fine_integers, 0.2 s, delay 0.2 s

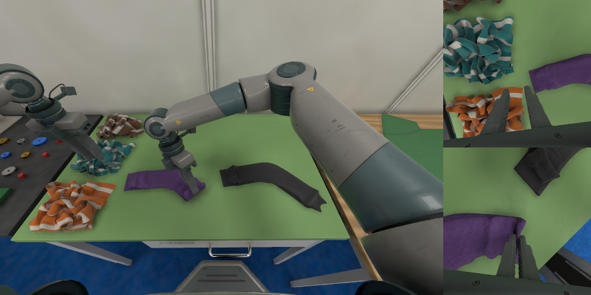R 410 101 843, -26 -26 -93, -66 -65 37, 6. L 480 431 937, 1 -8 -100, 0 -100 8, 30. Base. Head 0 48. Camera 134 4 1371, 67 0 -75, 0 -100 0
40957,10109,84251,25696,-10759,-2079,626,47958,43142,93689,30619,64,74,3001,0,0,0,12,8378

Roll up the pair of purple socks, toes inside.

41856,11001,83883,24151,-10130,-2863,714,47958,43132,93686,30614,64,73,3001,0,1,-2,14,8377
